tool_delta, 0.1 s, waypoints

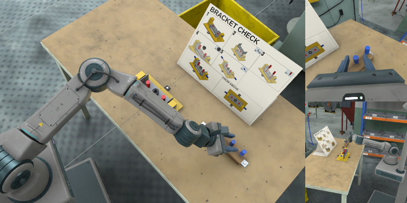R 311 945 330, 82 57 6, 7 0 -100, 42. Base. Camera 1013, 1 88 47, 100 -2 0

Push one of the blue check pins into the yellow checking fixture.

R500500500501499501458 B499500500
